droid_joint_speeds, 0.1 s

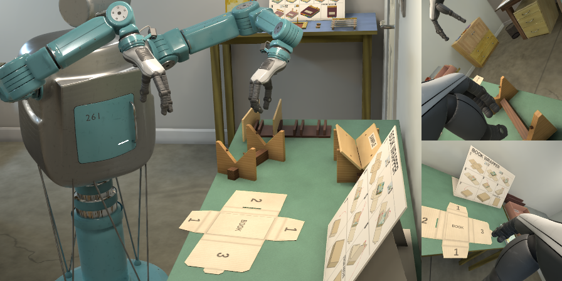R joints 119 19 -72 88 -111 100 -116, 584 -57 277, 0 0 -100, 100 0 0, 96, tips 15 -12 123, 21 106 124, 4 106 125. L joints -32 113 47 93 141 -67 -62, 500 331 159, 1 -5 -100, -27 96 -5, 24, tips 15 -28 125, 21 -66 125, 5 -67 125. Torso joints 192. Base. Camera 2018 -838 777, -79 51 -35, 56 82 -6

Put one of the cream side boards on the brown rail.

[0.00, -0.03, -0.01, -0.02, 0.00, 0.00, 0.00, 0.00, 0.000, 0.000, 0.000, 0.000, 0.000, 0.000, 0.000, 0.000, 0.000, -0.01, -0.01, 0.00, -0.02, 0.01, -0.01, -0.02, 0.76, 0.000, 0.000, 0.000, 0.000, 0.000, 0.000, 0.000, 0.000, 0.000, 0.000, 0.092, -0.129, 0.07]
